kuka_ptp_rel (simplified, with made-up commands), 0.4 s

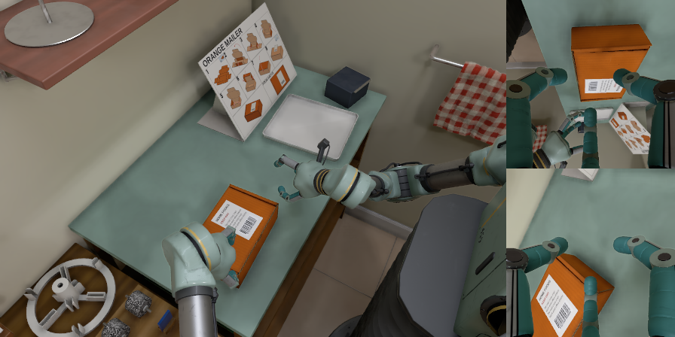R joints 34 12 -48 122 45 -151 -76, 532 -130 141, 74 -29 -60, -64 -4 -77, 61, tips 0 -38 147, 34 19 147, -34 19 147. L joints 77 47 -74 99 -113 89 56, 535 174 177, 11 -42 -90, 85 51 -13, 61, tips 0 38 146, 34 -19 147, -33 -19 147. Torso joints 408. Base. Camera 277 467 933, 33 -55 -76, -86 -51 -1

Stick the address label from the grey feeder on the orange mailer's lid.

R: GRIP(61.3)
L: GRIP(61.1)
